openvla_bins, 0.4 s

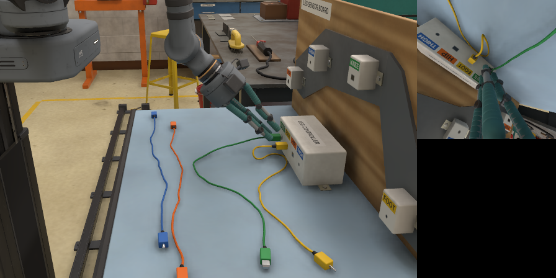R 154 -19 1052, 71 66 24, -70 64 32, 20. Base. Camera 460, 0 -91 -40

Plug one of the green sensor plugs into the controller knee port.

127 128 128 128 127 128 60 128 128 128
